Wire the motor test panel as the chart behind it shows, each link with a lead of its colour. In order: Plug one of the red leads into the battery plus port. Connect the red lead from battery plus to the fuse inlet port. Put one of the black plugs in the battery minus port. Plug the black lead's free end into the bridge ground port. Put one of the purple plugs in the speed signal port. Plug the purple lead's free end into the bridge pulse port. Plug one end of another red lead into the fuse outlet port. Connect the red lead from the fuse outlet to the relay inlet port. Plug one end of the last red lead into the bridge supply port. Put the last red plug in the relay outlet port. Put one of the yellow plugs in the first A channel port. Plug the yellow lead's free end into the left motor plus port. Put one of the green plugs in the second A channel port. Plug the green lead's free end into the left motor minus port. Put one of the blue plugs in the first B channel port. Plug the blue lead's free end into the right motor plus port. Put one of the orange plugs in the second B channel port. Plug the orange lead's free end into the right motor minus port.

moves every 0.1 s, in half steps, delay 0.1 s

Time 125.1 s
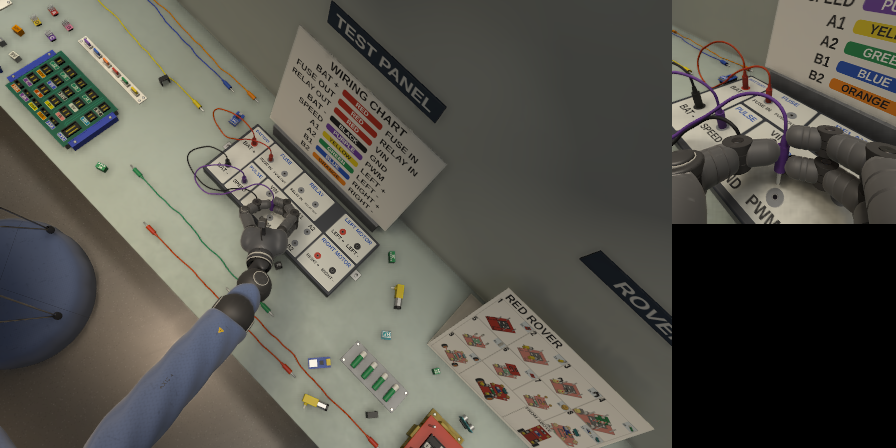C571 R506800356514542590599494487004t500485658i515511660m485512660e430709204

hold
hold
R498498502
hold
hold
R496502497
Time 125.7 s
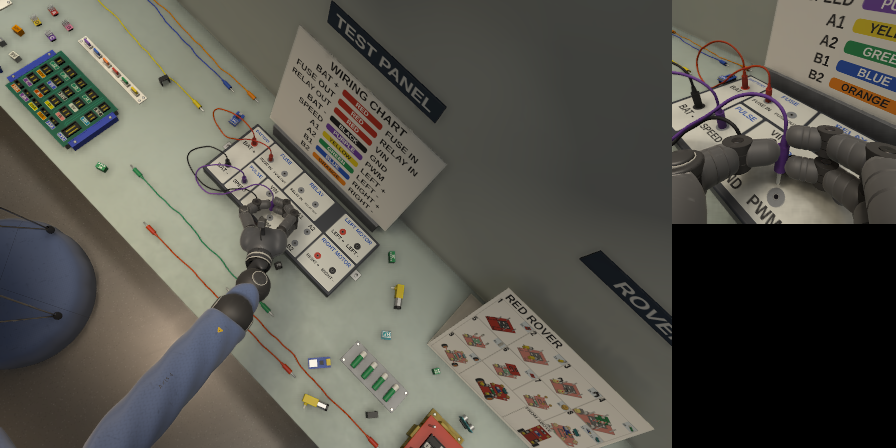C571 R506800356514542589599494487004t500485658i515511660m485512660e430708204

R495506493500500498500
R496508491
R498508491
R497510495
R496510499
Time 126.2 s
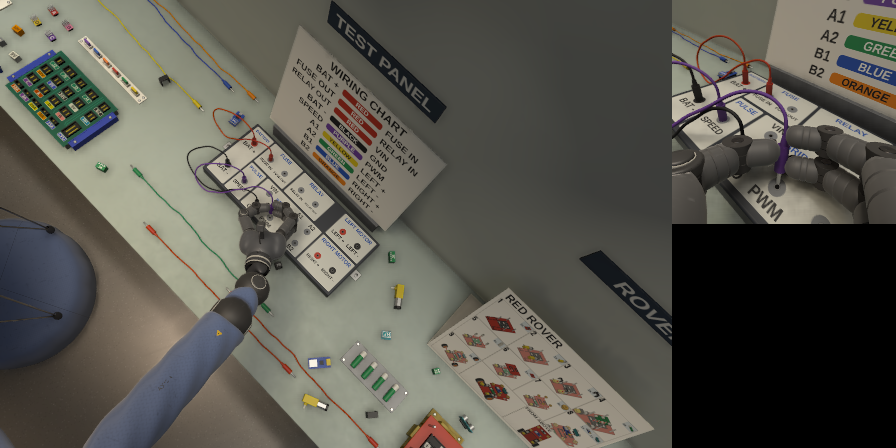C571 R506803354515542589599493487004t500485658i515511660m485512660e429709204

R496506501
R496502499
R495500493498498500500
R496500489
R495500485500500500500
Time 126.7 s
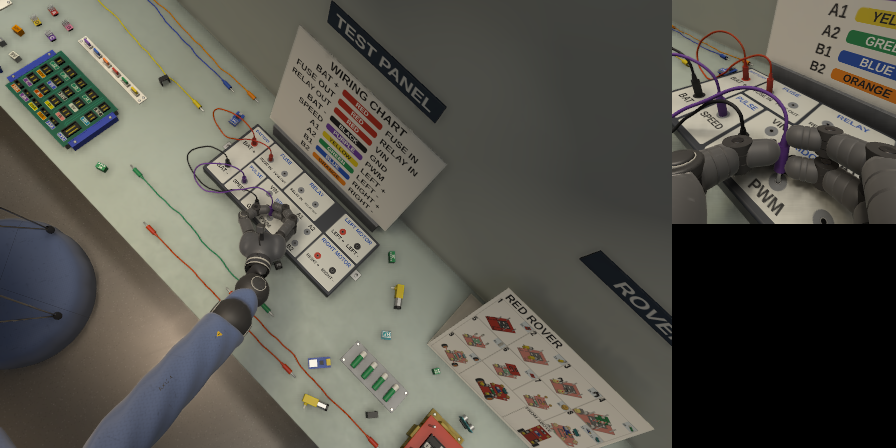C571 R505804353514542589599493487004t500485658i515511660m485512660e429710204

R495500483
R495500483498500500500
R495500485496500499500
R496502487490500500500
R498506491483500503500
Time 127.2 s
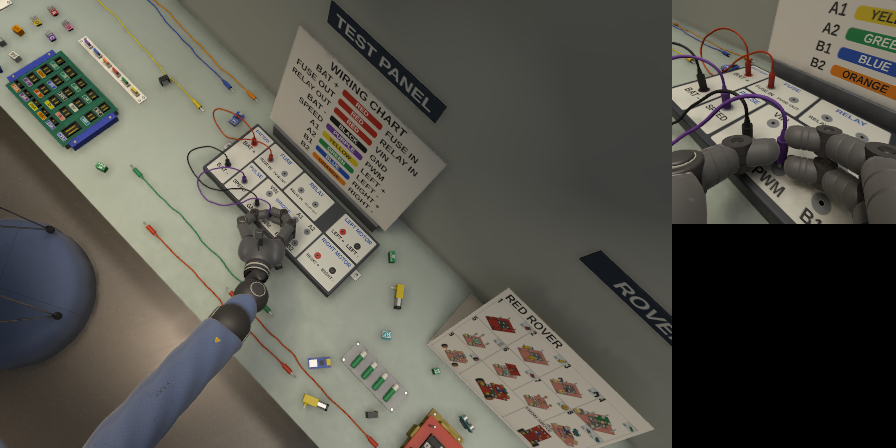C571 R505804350514543589599493488004t500484659i515510659m485511660e428709202

R499510494479500504500
R499510496477500504500e517480518
R499514496477500504500
R498520498481500502500
R496522497485500503500
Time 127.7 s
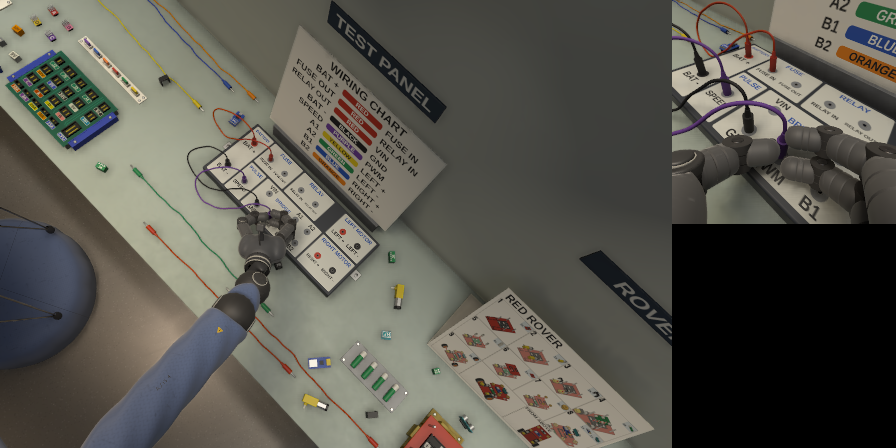C571 R505806349513558581599493489002t500485659i515510658m485508658e430704204

R496526497487500502500
R498518500492500500500
R496516497
R496508497500502500500
R496498499504502501500
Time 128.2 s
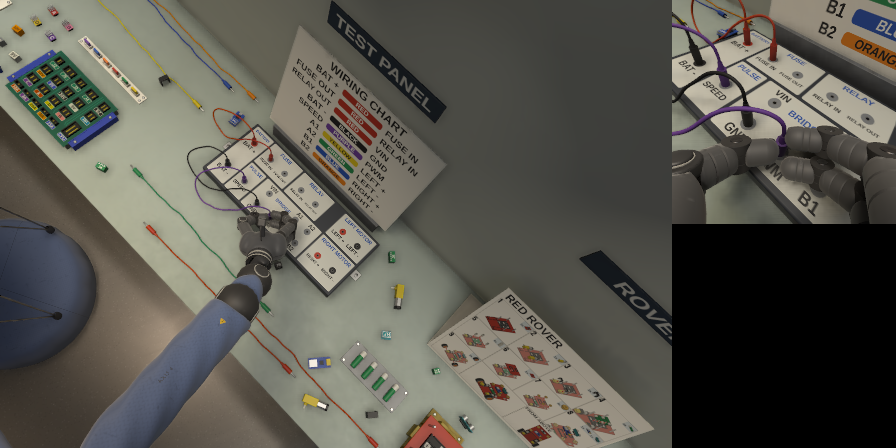C571 R505807348512563576599494489003t500484659i515510657m485508658e432703206

R496490499
R496486501
R497486504500500498500
R497486504
Rt500506497i500496499m500499500
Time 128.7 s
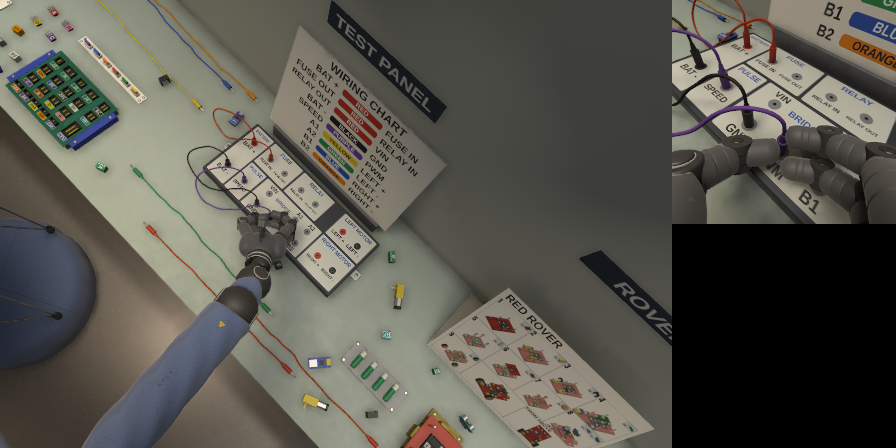C571 R505806348513562577599494488002t500485659i515510660m485508658e431703204

hold
hold
Ri500495498m500499500
R498496500t500506497
hold
Rm500499500
Ri500494498
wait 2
Rt500506497
hold
Ri500494497
Rt500505497i500496497m500501500
R500496502t500498498i500503498m500508501
R500494502t500491500i500511499m500516502
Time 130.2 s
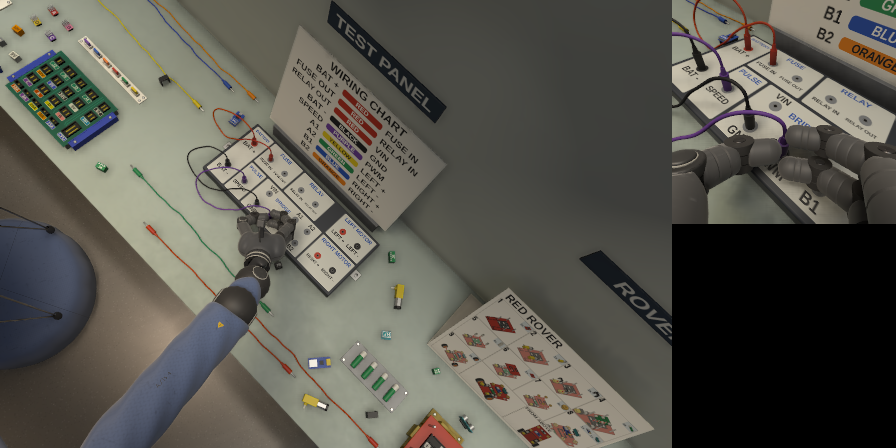C571 R504806348513562578599494488000t500486659i515510661m485506658e430703204

R500494502t500488501i500513500m500517502
Rt500490501i500512501m500512501
Rt500495499i500506500
hold
hold
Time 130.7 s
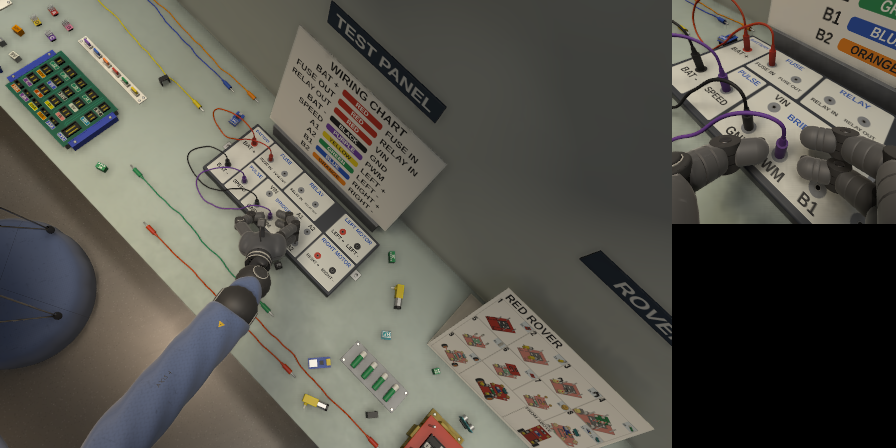C571 R505805348513562578599494488027t500474659i515524660m485524660e431703204

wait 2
R496494497
R495488493
R495474485
R494454477
R492438470497494493500
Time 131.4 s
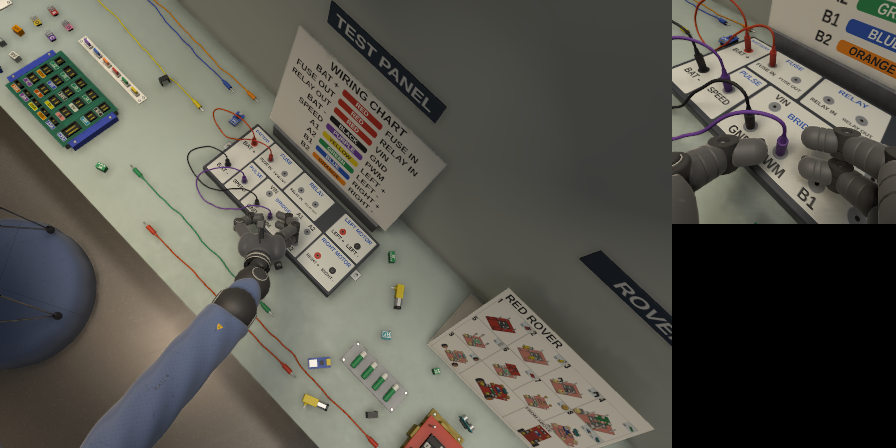C571 R505802346513562578599494488028t500474658i515524660m485524660e428701200

R488432465493484484500
R486440465484470468500
R484456464475452450500
R484474466469440439500e501470496
R484488466467434437500e504472501
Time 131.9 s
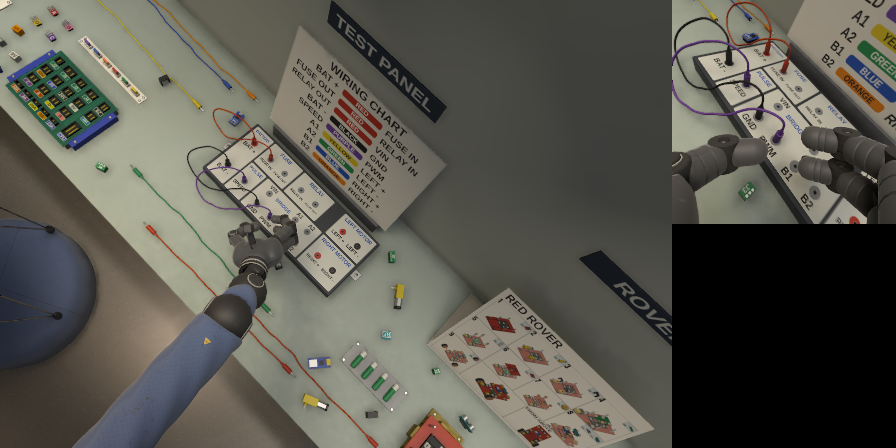C571 R502788336512568572592466518028t500474658i515524660m485524660e423693194

R484498466467430439500
R484504466468426443500
R484508466467424447500
R484512466467424449500
R484514468469422451500e513482515
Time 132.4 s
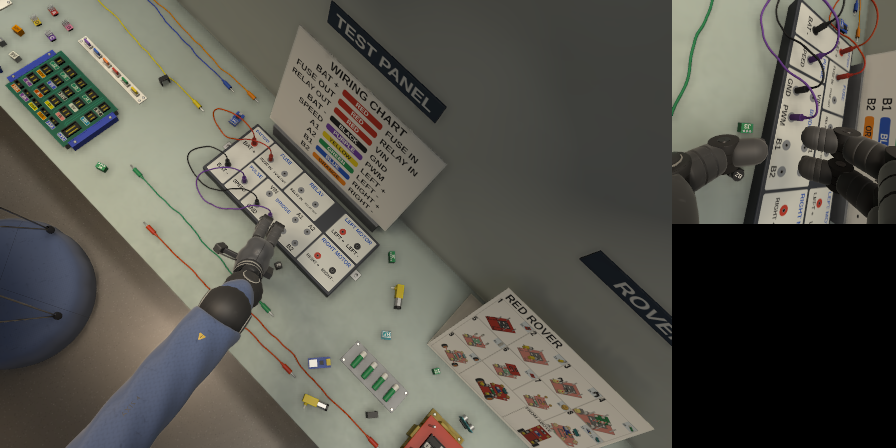C571 R498789326509581557532443576028t500474658i515524660m485524660e424689194

R484516468470418454500e515480515
R484514468469416457500
R482516466471414462500
R482516466470412464500
R484516464470410466500
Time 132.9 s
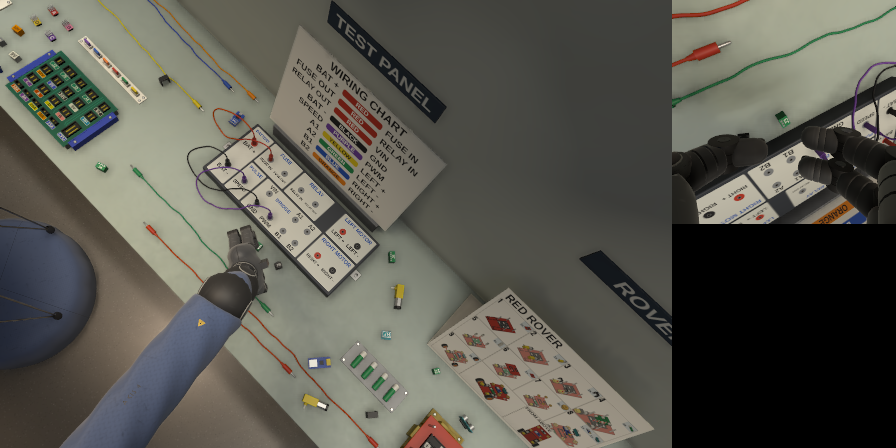C571 R494794318506590542455465582028t500474658i515524660m485524660e426685197

R484516466471408470500e519480526
R482516466472406474500e521476530
R484514466472404478500
R482516464473404483500
R482518466474404485500
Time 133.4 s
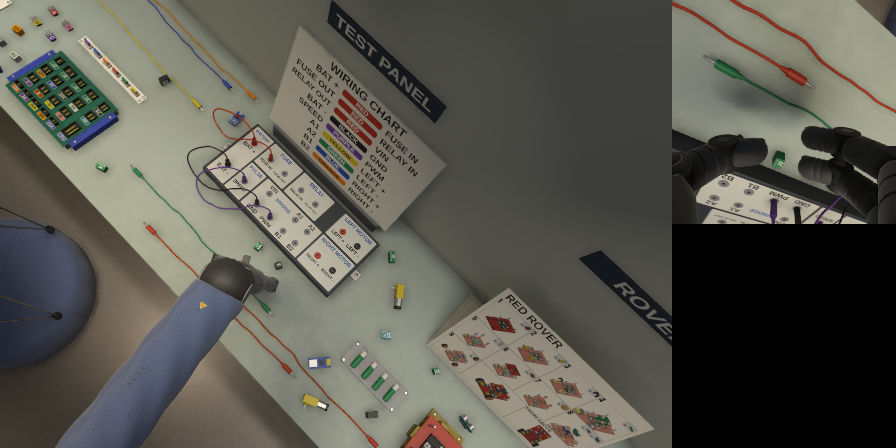C571 R490800306503598520401501511028t500474658i515524660m485524660e431680203

R484522466476406489500e522486535
R484532468477410494500e525486539
R486532475480422496500e522492535
R489528482486444499500
R492518490492468500500
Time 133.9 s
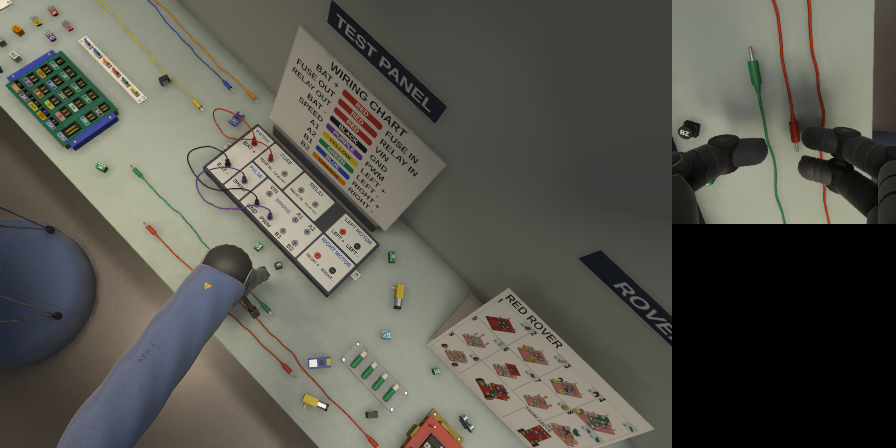C571 R487807298501600504420503440028t500474658i515524660m485524660e435677209

R495506495496486501500
R496500499498496500500
hold
hold
R494516501500502500500t500506501i500495501m500495500
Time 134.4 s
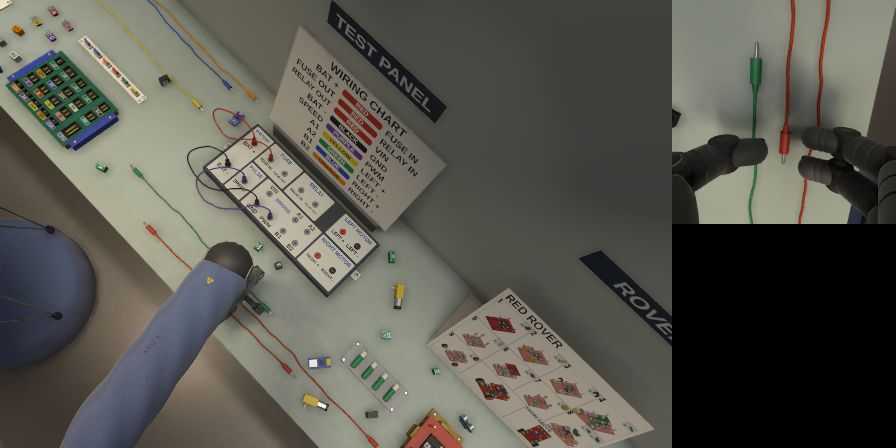C571 R486810296500600500430500428028t500474658i515524660m485524660e436678212

R492536500e505528505
R494540499500502500500t500505500i500495500m500495500e502536498
R496530499t500503500i500494500m500495500e502530500
R496516499t500503500i500494500m500495500e502518502
R496506501i500495500m500495500e502510502
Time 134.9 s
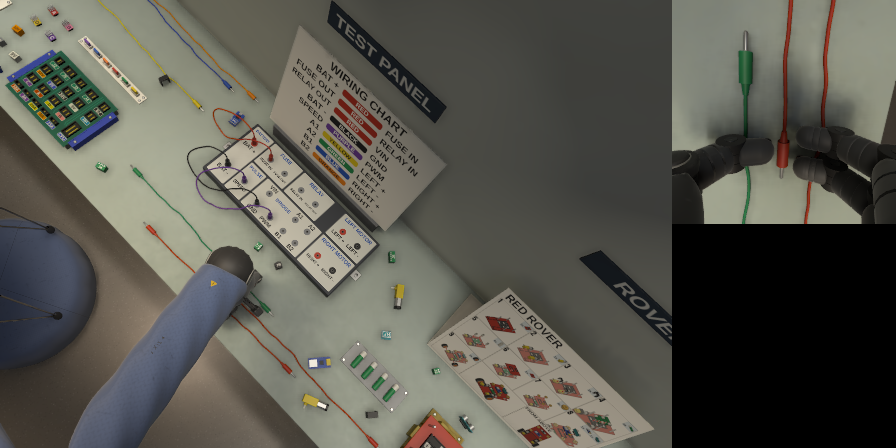C571 R485819296500600500429499429016t500480659i515518660m485518660e437684212

Rt500503500i500494500m500495500e502506502
Rt500504500i500495500m500495500
Rt500504500i500495500m500495500
Rt500499500i500495500m500499500
Rt500502499i500498499m500498499
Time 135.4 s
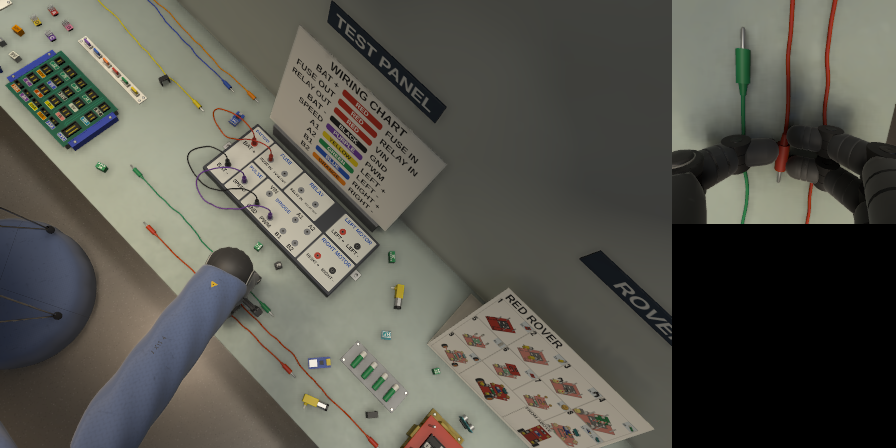C571 R485819296500600500429500429006t500484659i515511661m485512661e437684212

R498500500t500504498i500497498m500496498
hold
hold
R498492500
R496484501500502500500
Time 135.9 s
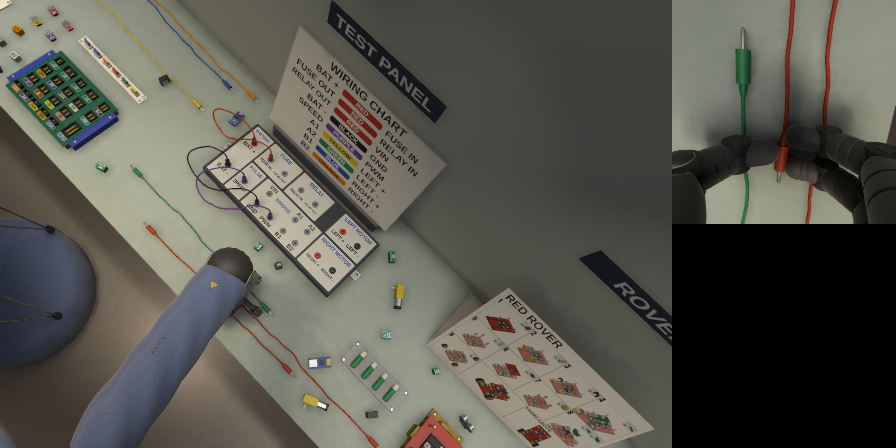C571 R485819296500600500429500429005t500484659i515510660m485512660e437684212

R492468509502506500500
R486452520504516501500
R472434541510534502500
R458420561515554505500e487486481
R449412576519566508500e487482481
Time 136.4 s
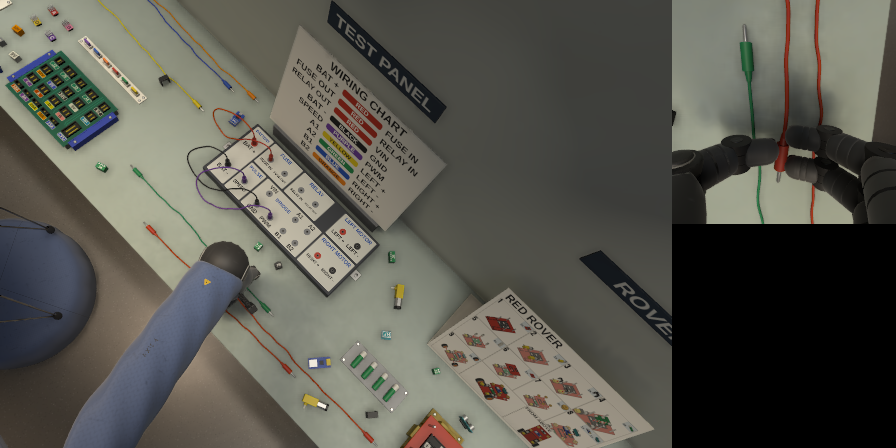C571 R482810301500600504420502439005t500484659i515510660m485512660e435682209

R443406587522572512500
R440408588521574516500
R443408587523576519500
R443408587522574523500
R443408587521570527500e495490495
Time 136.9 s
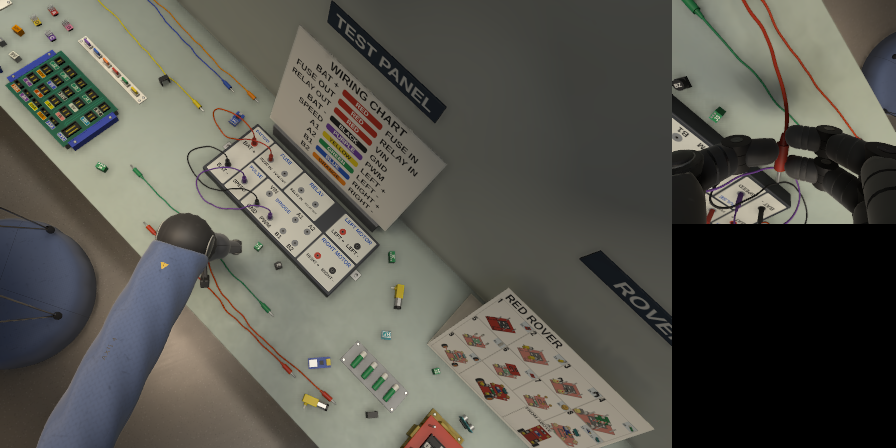C571 R468786323499597523400498502005t500484659i515510660m485512660e432679205

R445408587521568528500e497488495
R443410585521568530500e497492495
R443410585520566532500e500488502
R443412585520564534500
R455420585521564539500
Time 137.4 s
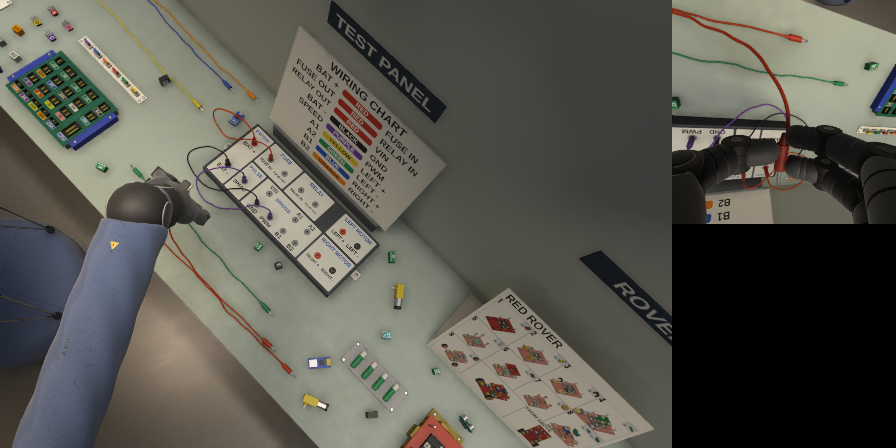C571 R454762346496591542425470559005t500484659i515510660m485512660e432675206

R470436582522566543500
R509472569521566549500
R553514555523564551500e500532498
R587546545522564555500
R605564538522564557500
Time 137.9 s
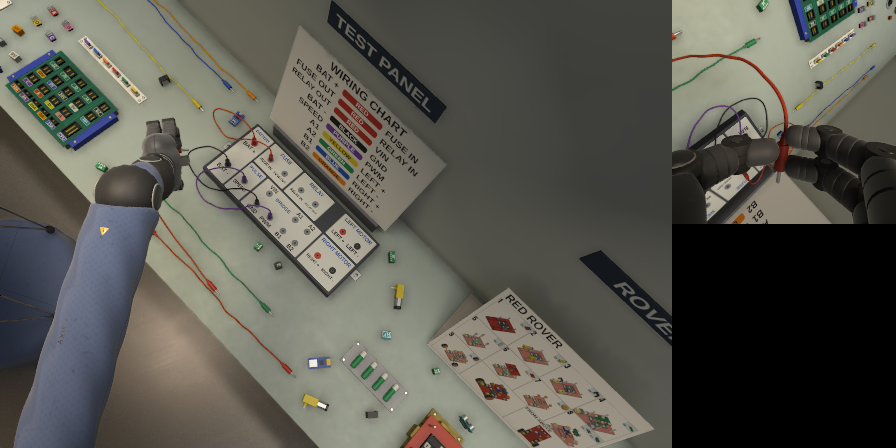C571 R452751366493579560488439579005t500484659i515510660m485512660e434677209

R611572538521560559500
R613574536521558561500e514556523
R613574536520556563500
R614572534518554565500
R610574533518550567500
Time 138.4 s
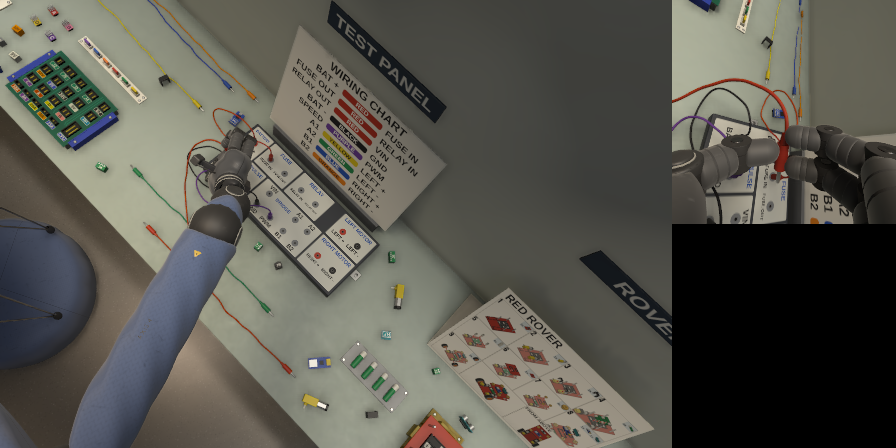C571 R482769377490563577562443554005t500484659i515510660m485512660e439691215

R606574533518546565500
R590576528516538556500e516578554
R569572521512528543500
R546568515508518530500
R531566510506514520500
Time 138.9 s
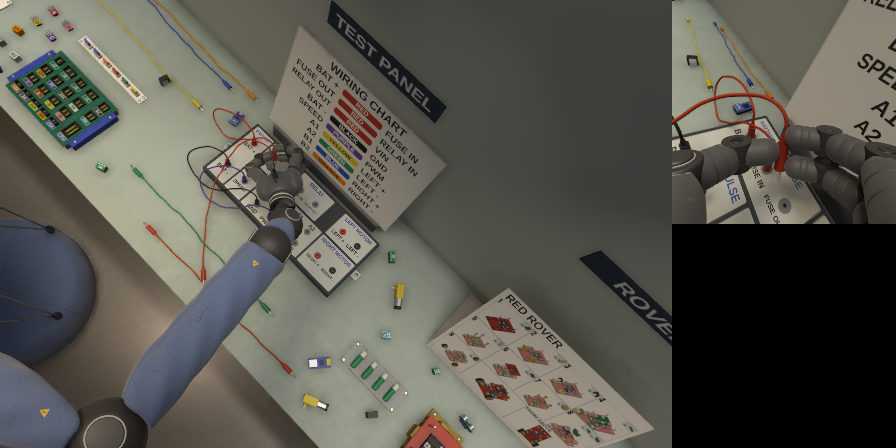C571 R507788385490547588597484520005t500484659i515510660m485512660e444710229

R519552506504510511500
R512534502503506507500
R506518501501504504500
hold
hold
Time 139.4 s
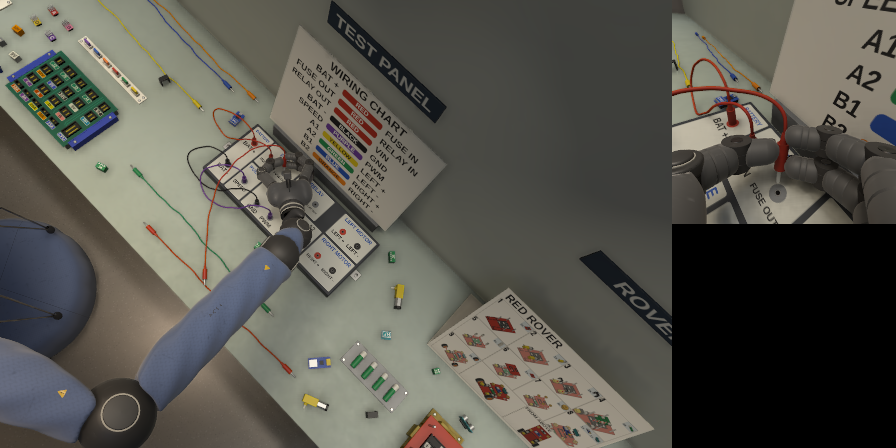C571 R513801387490542590599496512005t500484659i515510660m485512660e444720235

hold
hold
R498500498500500498500
R499504494501498496500
R498506491499498496500
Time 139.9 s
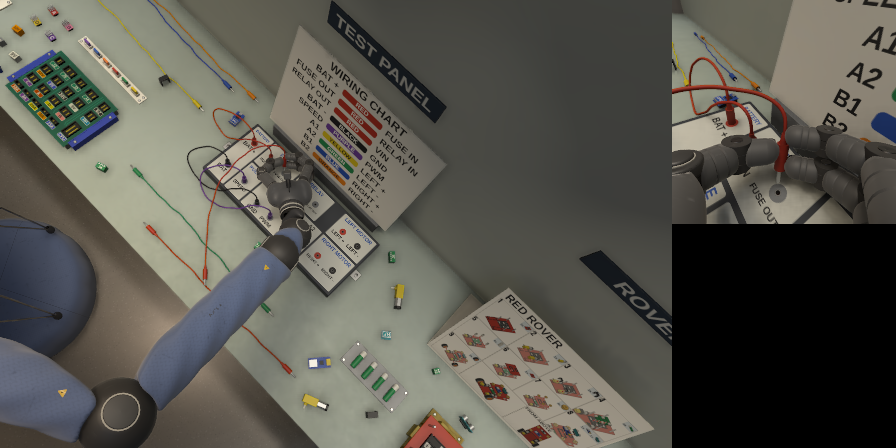C571 R513801387491542590599495512005t500484659i515510660m485512660e444720235

R497506493499498496500
R498506498
R498508502
R498506502
R498502498e501504506
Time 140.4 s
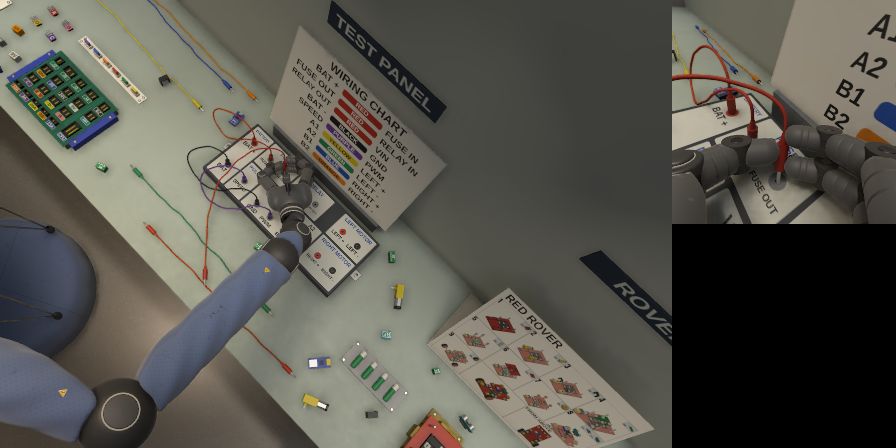C571 R513804385491543590599493514005t500484659i515510660m485512660e444721235

R497498493e502498502
R498496489e500498500
R498496487t500504498i500497499
R499498485i500496498m500496498
R499498485498500500500t500505497
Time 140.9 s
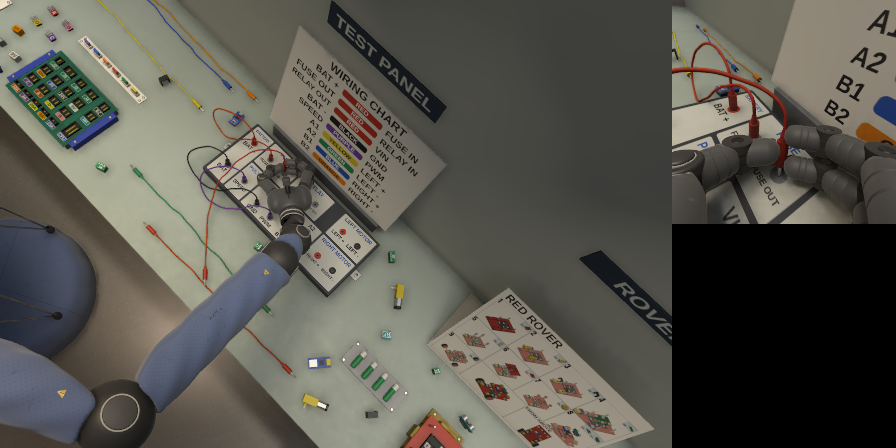C571 R513804384491543590599493514004t500485659i515510660m485511660e444720234

R501500486496500499500
R502502490490500498500
R499506494484500499500
R499508496478500498500
R498508498476500497500
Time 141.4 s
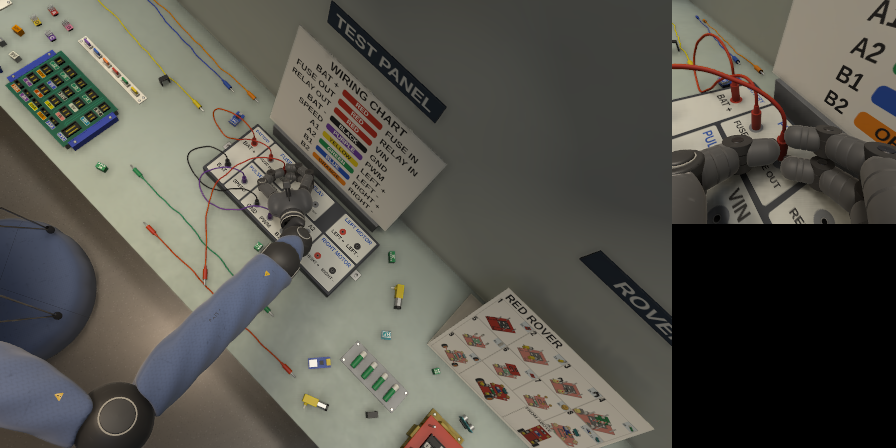C571 R513805381491548587599493514002t500485659i515510660m485508659e444717234

R498512498478500498500
R498518500482500499500
R498520502486500497500
R496518501488500498500
hold
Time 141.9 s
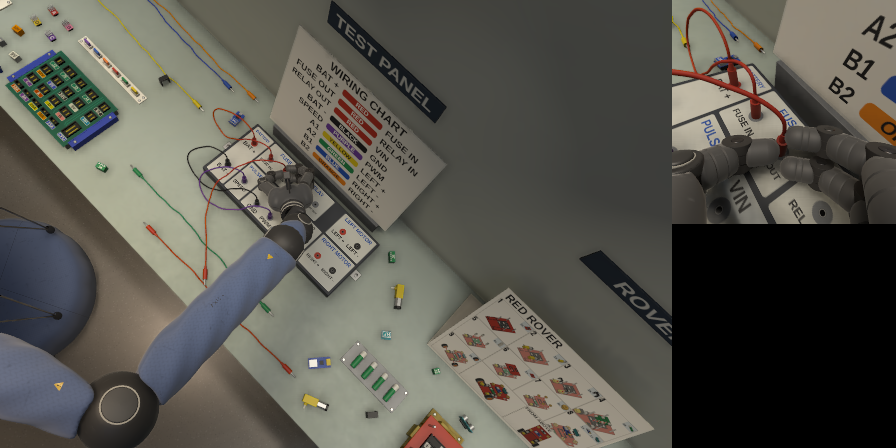C571 R514807380492562578599494515002t500484659i515510658m485507658e447711238

R496514499
R496506499500500500500
R496496499504500501500e500502498
R496490501504500501500
R496486501
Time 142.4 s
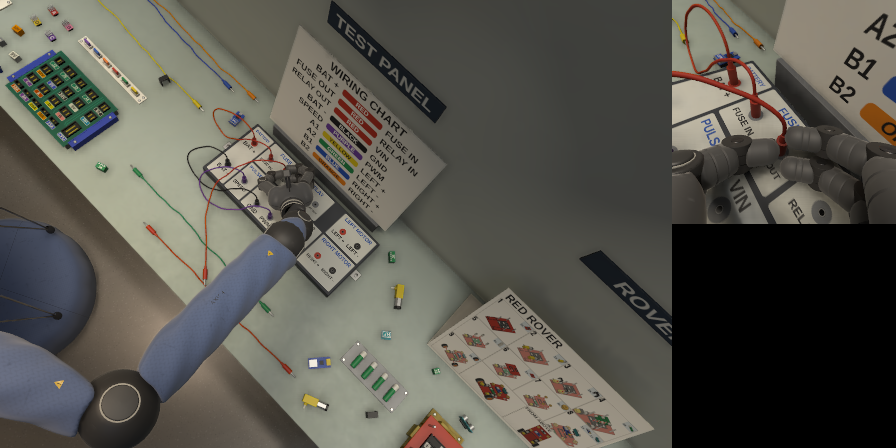C571 R514807380492563578599494515002t500484659i515510658m485507658e447710238

R495484503
hold
Rt500506497i500495498m500499500
R498494502
Rt500505497
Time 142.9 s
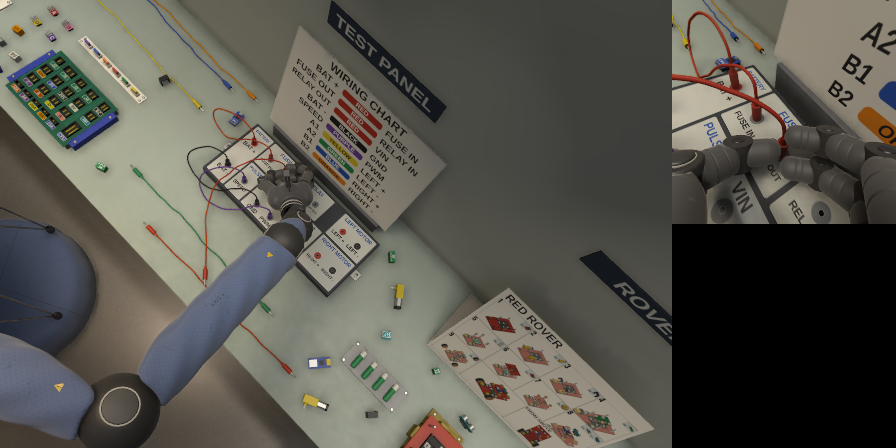C571 R514805380492562578599494515001t500485659i515510660m485507658e447709237

Rt500501498i500500499m500504501
Rt500493501i500508500m500512502
Rt500489500i500514500m500517502
Rt500489501i500514501m500514501
Ri500509500
